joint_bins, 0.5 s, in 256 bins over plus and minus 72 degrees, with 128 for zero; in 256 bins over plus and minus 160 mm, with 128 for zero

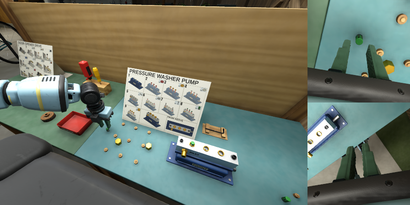R joints 129 63 -80 125 114 -107 91, 350 -282 320, 1 -1 -100, -42 -91 0, 13. L joints 120 71 -120 113 85 -70 52, 407 386 54, 0 -1 -100, 17 -98 1, 29. Torso joints 463. Base. Camera 156 28 546, 69 25 -68, 34 -94 0

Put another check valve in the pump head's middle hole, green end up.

128 128 128 128 128 128 128 31 124 126 128 126 126 131 128 67 128 128 128 128
